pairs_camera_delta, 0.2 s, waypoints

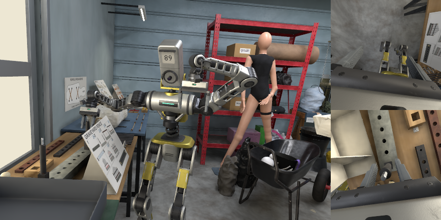R -478 104 1259, -9 96 -25, -100 -8 4, 46. L 126 -11 944, -7 98 17, -95 -12 28, 110. Base. Camera 541, 7 -98 -17

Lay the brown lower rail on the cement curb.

R: position x=+1 y=-4 z=+1 rotation rx=-0.2 ry=+0.0 rz=+0.0 | L: position x=+0 y=+0 z=+0
